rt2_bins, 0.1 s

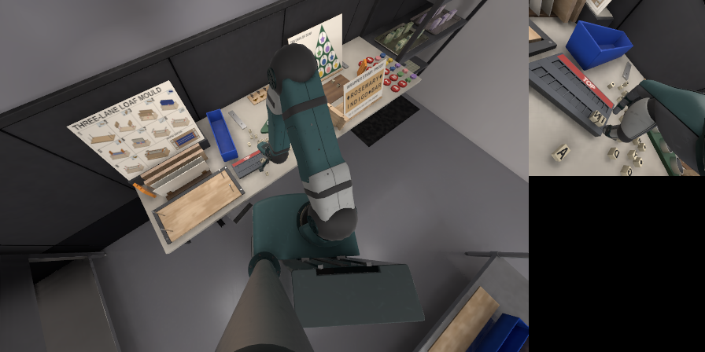R 441 147 72, 7 -9 -99, 88 47 2, 16, tips 15 25 124, 15 68 125, 6 44 72. Base. Head -3 68. Camera -4 171 893, 37 -2 -93, -5 -100 0

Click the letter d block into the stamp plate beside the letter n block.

0 130 114 127 130 130 117 213 128 128 128 128 128 128 128 128 128 128 128 128 128 128
